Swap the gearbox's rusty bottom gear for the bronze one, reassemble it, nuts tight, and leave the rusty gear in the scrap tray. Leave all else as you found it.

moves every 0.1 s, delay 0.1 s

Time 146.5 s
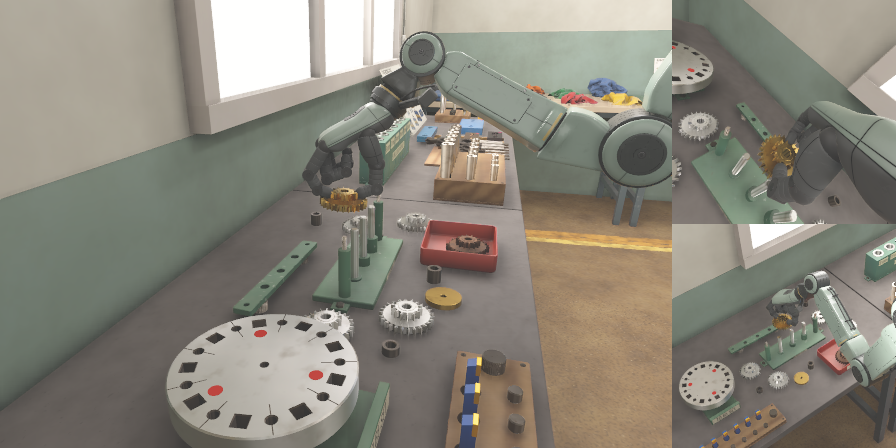C522 R500565439496600492400496494022t523528630i523583630m508554575r486551567e605539419

R508505474
R504512488
R501509497
hold
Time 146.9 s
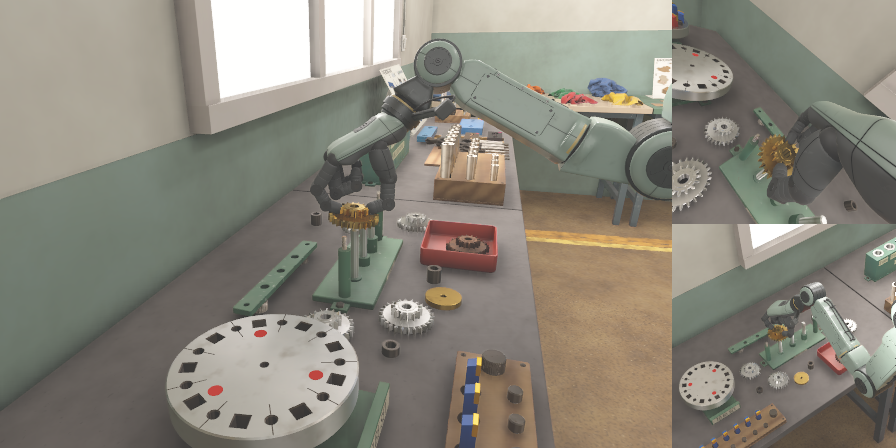C522 R503568429496600491400496493022t523528630i523583630m508554575r486551567e610541414

hold
hold
hold
Rt501521491r500501500
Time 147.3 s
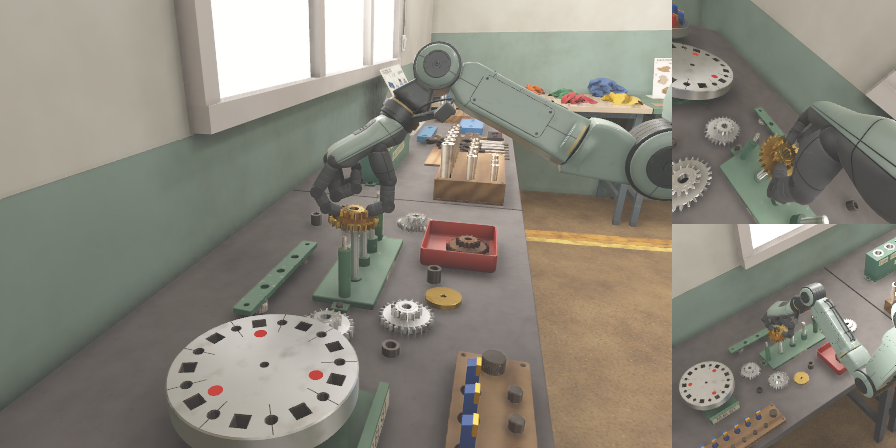C522 R503568429496600491400496492022t523528630i523583630m508554575r486551567e611541413

R500499501500500499500
R501502501499500496500
R502505501499500494500
R501506501
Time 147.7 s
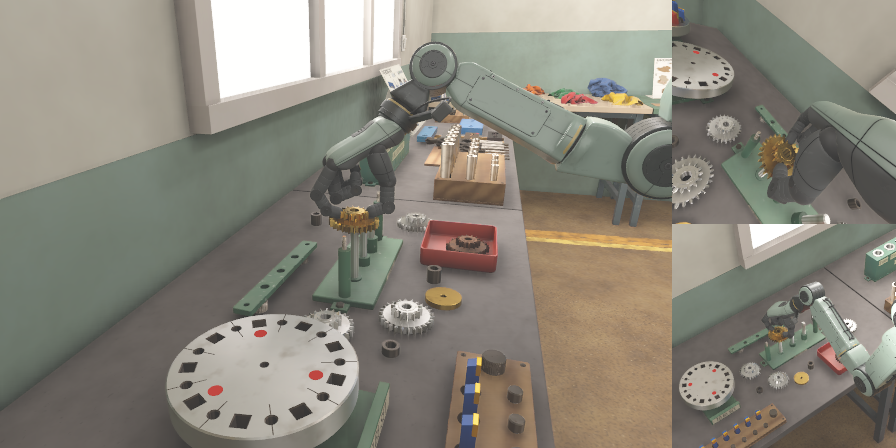C522 R503569430500600490400500493022t522528629i523583630m508554575r486552567e610541414

R500508500
R501511499
R501514500
R500514500
